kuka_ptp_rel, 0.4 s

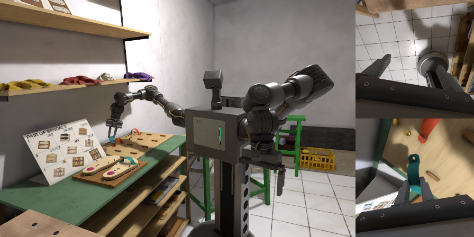R joints 24 116 -30 98 -66 16 28, 338 -711 117, 27 -12 -95, -87 40 -30, 25. L joints -25 137 29 105 -72 38 134, 456 439 191, 0 0 -100, 0 -100 0, 110. Torso joints 613. Base. Camera 1094 709 568, -70 -68 -22, -69 72 -5

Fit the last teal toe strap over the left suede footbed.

R: PTP_REL {A1 -18.15, A2 -1.63, A3 20.64, A4 5.94, A5 2.18, A6 1.00, A7 -4.25}
R: GRIP(0.4)
L: PTP_REL {A1 0.04, A2 -0.05, A3 -0.02, A4 0.04, A5 -0.01, A6 -0.02, A7 -0.02}
